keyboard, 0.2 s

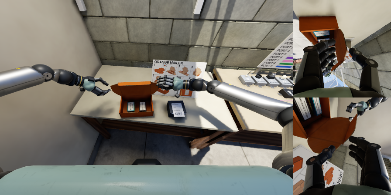R 89 458 472, -95 21 24, -26 -95 -18, 35, tips 0 -28 145, 23 26 147, 0 25 146, -23 25 147. L -278 489 469, 63 70 34, -19 -29 94, 35, tips 0 28 145, 23 -26 146, 0 -25 146, -23 -25 146. Base. Head 0 52. Camera 1495, 0 79 62, 100 0 0

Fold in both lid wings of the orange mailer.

R> d8 f2 w1 i12 q7 l8
